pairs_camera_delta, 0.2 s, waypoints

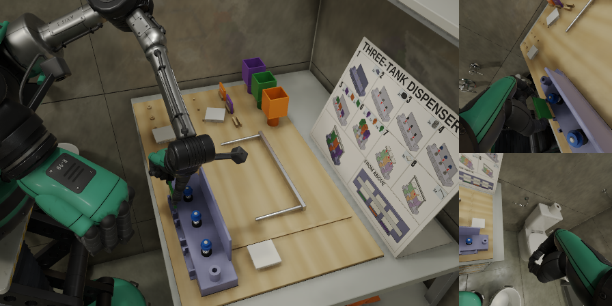R -144 101 491, -1 73 68, 95 21 -22, 0, tips 15 37 122, 18 49 125, 7 44 68, -10 41 61, -22 40 55. L -126 79 866, -23 76 60, 30 65 -70, 29, tips 16 -17 124, 15 -77 125, 6 -45 62, -10 -43 56, -22 -42 50. Base. Camera 729, 0 -73 -68

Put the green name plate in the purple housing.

R: position x=+0 y=+0 z=+0 thumb thumb_x=+0 thumb_y=+2 thumb_z=-1 index index_x=+0 index_y=+1 index_z=+0 middle middle_x=+0 middle_y=+0 middle_z=+0 ring ring_x=+0 ring_y=+0 ring_z=+0 little little_x=+0 little_y=+0 little_z=+0 | L: position x=-1 y=+1 z=+1 rotation rx=+3.3 ry=-1.8 rz=+0.0 grip=-15 thumb thumb_x=+0 thumb_y=-10 thumb_z=-1 index index_x=+1 index_y=+10 index_z=-1 middle middle_x=+0 middle_y=+0 middle_z=+0 ring ring_x=+0 ring_y=+0 ring_z=+0 little little_x=+1 little_y=+0 little_z=+0 | base forward=+0 left=+0 turn_left=+0.0
